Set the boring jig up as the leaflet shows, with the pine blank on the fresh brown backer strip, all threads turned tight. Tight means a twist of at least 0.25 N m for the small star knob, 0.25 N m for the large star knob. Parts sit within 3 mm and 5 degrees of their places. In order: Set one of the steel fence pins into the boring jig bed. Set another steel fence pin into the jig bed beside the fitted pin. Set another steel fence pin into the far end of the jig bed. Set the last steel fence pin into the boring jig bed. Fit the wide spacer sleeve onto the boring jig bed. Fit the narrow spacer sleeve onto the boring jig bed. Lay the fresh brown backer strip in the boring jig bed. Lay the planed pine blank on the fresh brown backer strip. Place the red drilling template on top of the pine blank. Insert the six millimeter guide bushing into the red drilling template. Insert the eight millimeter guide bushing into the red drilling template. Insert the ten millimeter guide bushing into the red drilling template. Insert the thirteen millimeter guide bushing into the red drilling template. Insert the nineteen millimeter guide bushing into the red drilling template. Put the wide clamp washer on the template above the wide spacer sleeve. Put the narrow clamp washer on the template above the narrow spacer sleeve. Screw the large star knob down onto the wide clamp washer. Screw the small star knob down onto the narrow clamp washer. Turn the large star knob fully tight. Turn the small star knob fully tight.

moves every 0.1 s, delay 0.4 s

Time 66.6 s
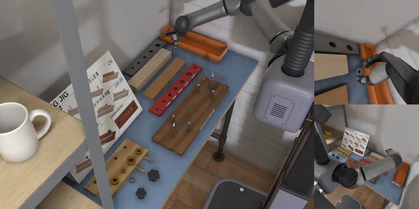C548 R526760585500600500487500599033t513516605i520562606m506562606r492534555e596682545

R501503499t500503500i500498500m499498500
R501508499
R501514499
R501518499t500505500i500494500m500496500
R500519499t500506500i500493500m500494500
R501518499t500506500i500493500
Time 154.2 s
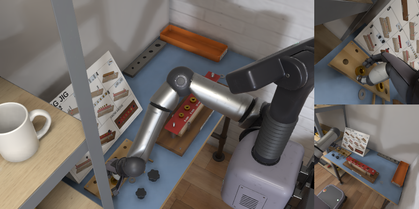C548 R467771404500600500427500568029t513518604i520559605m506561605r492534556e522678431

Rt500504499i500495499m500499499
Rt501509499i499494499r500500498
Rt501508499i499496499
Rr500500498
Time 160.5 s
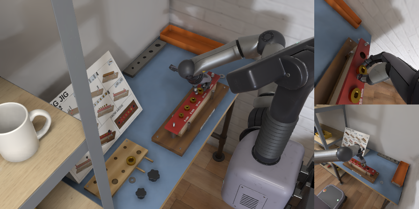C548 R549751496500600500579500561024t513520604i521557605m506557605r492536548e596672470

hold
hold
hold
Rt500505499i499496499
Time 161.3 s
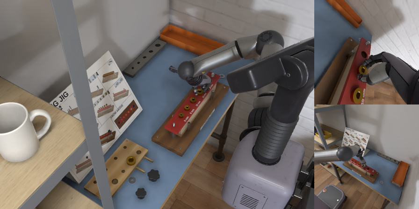C548 R549753496500600500579500561024t513521604i521557606m506557605r492536548e595673470

R496475494t500501500i500500499m500501500
R483474481500497500500t500496500i500505500m500504500
R468481466500493500500t500492500i500510500m500509500r500499503
R456493453500490499500i499509500r500498505
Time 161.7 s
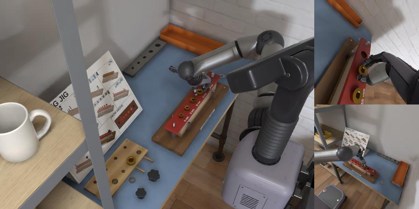C548 R549752496500600500579500561028t513518605i521559606m506559605r492536548e595672470

R450501447500489499500r500499505
R448506445500489500500r500499504
R448508444499489500500
R449509443499488501500t500499500
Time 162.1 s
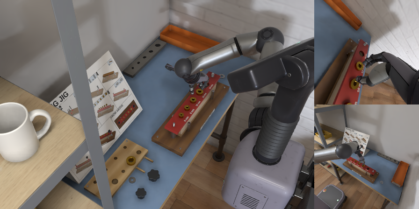C548 R541745488500600500576500565043t513512605i521568605m506567605r492534551e589667469

R449510443499488500500r500500501
R449510443499488501500
R449511444500489500500
R450514444500489500500
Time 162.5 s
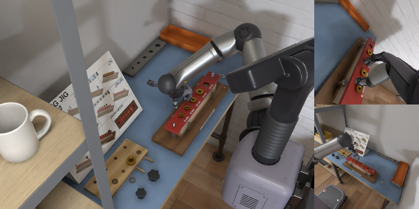C548 R524747470501600500567499574046t513510605i520569605m506569605r492533555e569663465

R451518445500489500500
R451522446499489501500
R452525447499489501500
R453526448499489501500
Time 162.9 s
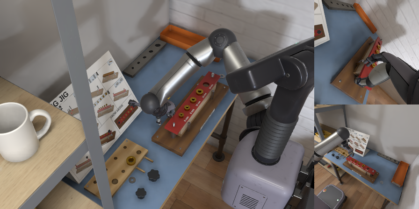C548 R507751453501600501557499582047t513510605i520569605m506569605r492534555e549664456

R455525450500490501500
R463524458500492501500
R473522468500494501500
R485515482500496500500
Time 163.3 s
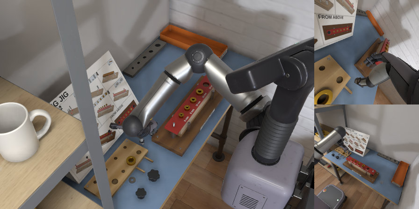C548 R491759436501600500547500589047t513510605i520569605m506569605r492534555e532671444

hold
R498502497
hold
hold
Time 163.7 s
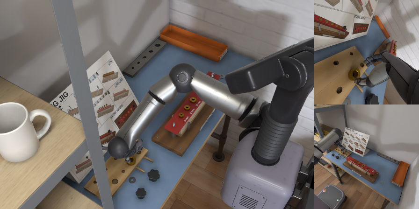C548 R481766425500600500540500592047t513510605i520569605m506569605r492534555e523679434

hold
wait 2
R501499500
hold
hold
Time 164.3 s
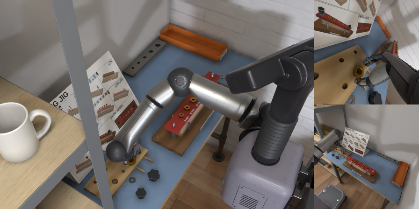C548 R480767425500600500539500592047t513510605i520569605m506569605r492534555e523680433

R502503501t500503500i500499500m500499500
R502508501t500507500i500497500m500497500r500500498
R502512501t500505500i500495500m500495500r500501500
R501514500t500504500i500495500m500495500
R501510499t500504500i500495500m500495500r500500501
R501505499500500501500t500504500i500495500m500495500
Rt500499500i500495500m500495500
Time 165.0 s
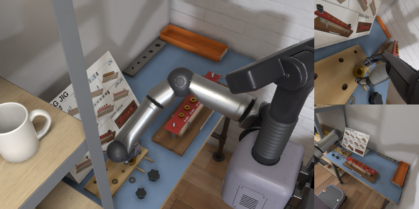C548 R481769425500600500539500592039t513514605i520566605m506566605r492534554e523681434

Ri500495500m500495500
Rt500502500i500499500m500499500
R500500499t501509498i500499499m500499499r500500499
Rt501511498r500500497
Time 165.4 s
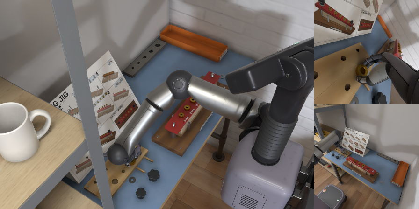C548 R481771425500600500539500592032t513516605i520561605m506561605r492534555e522682434

Ri500497499m500497499
Ri499496500
R501497500t500507499r500500498
R501486500r500500498
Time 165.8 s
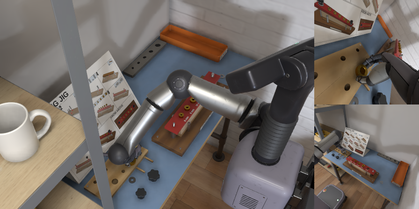C548 R481771425500600500539500592030t513517604i520561605m506560605r492534554e522682434

R503473502
R512463512500504500500r500500498
R524460525500508500500
R534463538500511500500
R541468545500513500500r500501499
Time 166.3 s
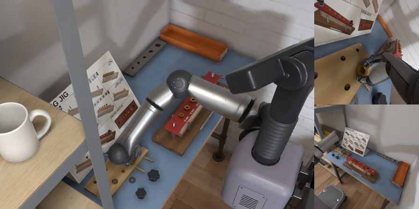C548 R481770425500600500539500592030t513517604i520560606m506560605r492534551e523680434

R544472549500514499500
R546475549500515499500
R546476550500516499500
R547479550500516500500e552489535
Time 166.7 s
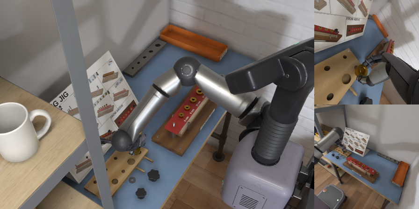C548 R488758433499600500546500589030t513517604i520560606m506560605r492534550e532670444

R547482551500516500500
R547486551500516500500
R547489552500516499500
R547491552501515499500
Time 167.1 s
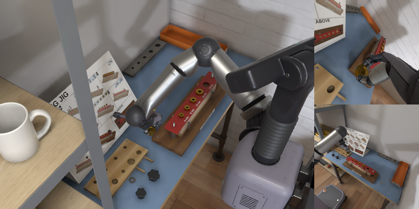C548 R503750450500600500560500580030t512517604i520560606m506560605r492535549e548664455

R548493552501515499500
R548494552501516500500
R548497552500516500500
R548498552500516500500
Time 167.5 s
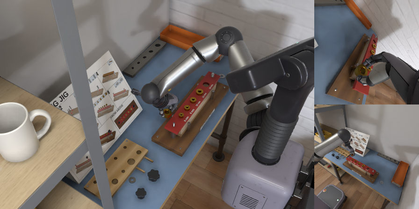C548 R518745467499600499574501568030t512517604i520560606m506560605r492535549e565663464

R548499552500516499500
R548499552501516499500
R547500551501516499500
R544503548501515500500
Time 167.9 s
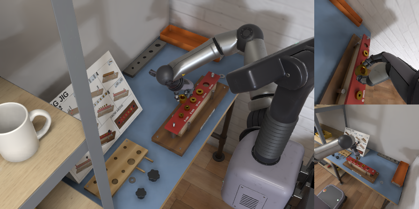C548 R534744484499600499584501554030t512517604i520561606m506560605r492535549e582666469

R535509537501511500500
R524514525501507500500
R512512513
hold
